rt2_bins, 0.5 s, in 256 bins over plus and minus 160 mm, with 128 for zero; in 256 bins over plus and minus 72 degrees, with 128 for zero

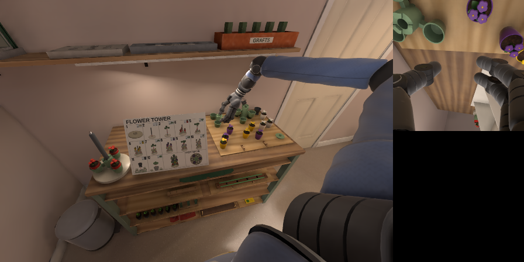R 749 -521 150, 24 36 -90, -94 32 -12, 56, tips 0 -40 177, 15 38 178, -15 38 178. Base. Head -25 39. Camera 132 -45 648, 70 -32 -63, -42 -91 0

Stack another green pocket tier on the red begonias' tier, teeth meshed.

0 201 84 100 134 122 121 161 128 128 128 128 128 128 128 128 128 128 128 128 128 128
